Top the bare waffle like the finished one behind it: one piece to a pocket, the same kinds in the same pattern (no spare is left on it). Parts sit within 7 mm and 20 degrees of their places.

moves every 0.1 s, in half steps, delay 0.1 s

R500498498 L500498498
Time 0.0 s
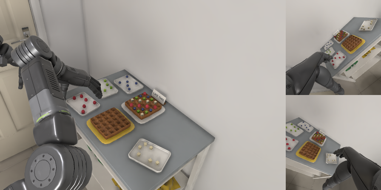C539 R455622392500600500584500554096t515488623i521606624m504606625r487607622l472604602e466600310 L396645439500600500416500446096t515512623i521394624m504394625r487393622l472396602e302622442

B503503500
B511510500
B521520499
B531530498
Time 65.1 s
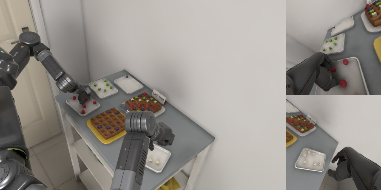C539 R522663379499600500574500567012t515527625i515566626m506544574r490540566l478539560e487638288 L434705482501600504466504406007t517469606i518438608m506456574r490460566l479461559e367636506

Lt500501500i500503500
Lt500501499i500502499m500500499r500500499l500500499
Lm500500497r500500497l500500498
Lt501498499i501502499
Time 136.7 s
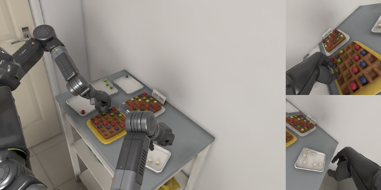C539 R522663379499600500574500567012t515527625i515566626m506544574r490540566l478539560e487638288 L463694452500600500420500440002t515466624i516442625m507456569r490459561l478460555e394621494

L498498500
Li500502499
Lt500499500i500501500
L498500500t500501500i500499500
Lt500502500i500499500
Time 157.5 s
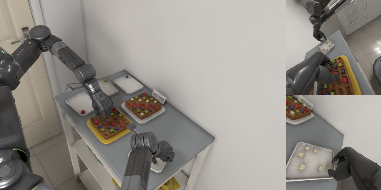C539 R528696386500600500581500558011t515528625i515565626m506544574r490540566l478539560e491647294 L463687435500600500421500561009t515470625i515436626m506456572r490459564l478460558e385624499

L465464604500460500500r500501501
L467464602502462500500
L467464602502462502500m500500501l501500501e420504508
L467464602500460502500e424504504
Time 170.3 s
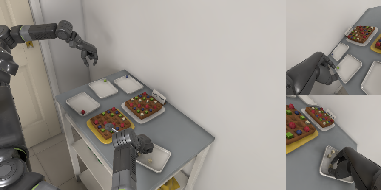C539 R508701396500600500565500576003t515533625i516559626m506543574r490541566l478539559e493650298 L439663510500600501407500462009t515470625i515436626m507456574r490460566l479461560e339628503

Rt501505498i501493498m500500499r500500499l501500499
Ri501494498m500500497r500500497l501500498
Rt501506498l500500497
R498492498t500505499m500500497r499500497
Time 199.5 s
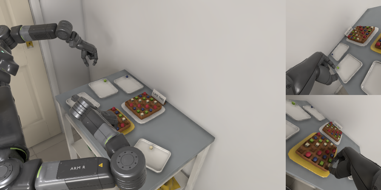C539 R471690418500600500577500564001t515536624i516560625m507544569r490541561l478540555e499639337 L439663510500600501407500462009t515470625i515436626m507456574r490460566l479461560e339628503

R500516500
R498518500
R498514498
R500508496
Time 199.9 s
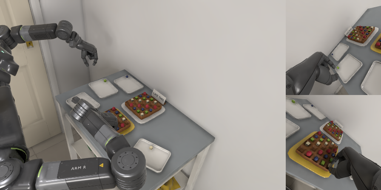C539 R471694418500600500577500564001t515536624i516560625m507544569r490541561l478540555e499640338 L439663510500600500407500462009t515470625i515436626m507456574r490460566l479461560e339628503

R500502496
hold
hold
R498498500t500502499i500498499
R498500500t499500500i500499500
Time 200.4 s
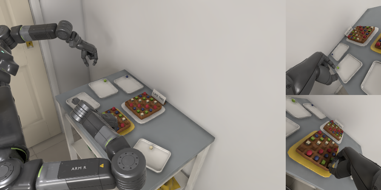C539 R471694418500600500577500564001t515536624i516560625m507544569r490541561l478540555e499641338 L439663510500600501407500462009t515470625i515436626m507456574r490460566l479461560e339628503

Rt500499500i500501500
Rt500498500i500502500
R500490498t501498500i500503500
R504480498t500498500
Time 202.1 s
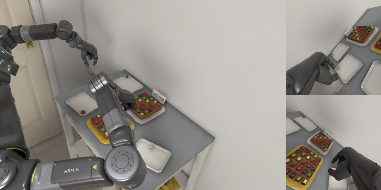C539 R488664422500600500574500567007t515531624i515563625m506544574r490540566l479539560e497628331 L439663510500600500407500462009t515470625i515436626m507456574r490460566l479461560e339628503

hold
hold
hold
hold
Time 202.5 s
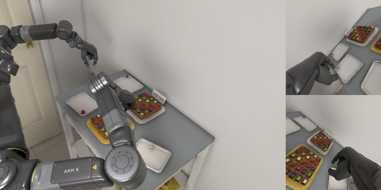C539 R488664422500600500574500567007t515531624i515563625m506544574r490540566l479539560e497628331 L439663510500600500407500462009t515470625i515436626m507456574r490460566l479461560e339628503

hold
hold
hold
hold
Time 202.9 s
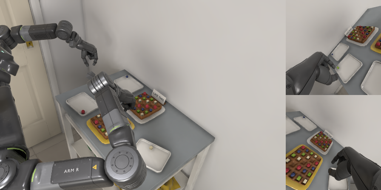C539 R488664422500600500574500567007t515531624i515563625m506544574r490540566l479539560e497628331 L439663510500600500407500462009t515470625i515436626m507456574r490460566l479461560e339628503

done
